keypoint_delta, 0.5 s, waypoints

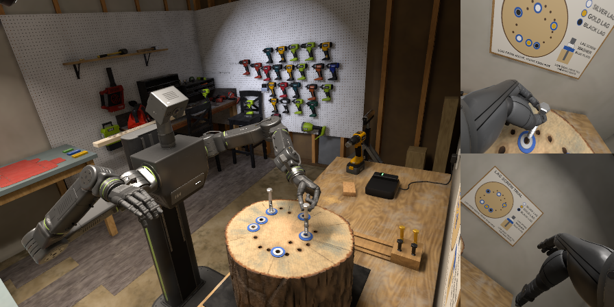R -241 376 559, 51 77 -39, 61 -64 -47, 81, tips 13 -10 103, 18 89 104, 3 90 105, -11 90 102, -24 88 86. L 171 505 718, -36 51 -78, -92 -3 40, 1, tips 13 -30 104, 14 -49 105, 5 -38 53, -9 -36 47, -18 -35 42. Base. Camera 1566, -5 38 92, 99 12 0

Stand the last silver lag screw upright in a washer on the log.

Rt500500500 L500514500505500499496500502t502489497i501510497m500500500r500501500l500500500
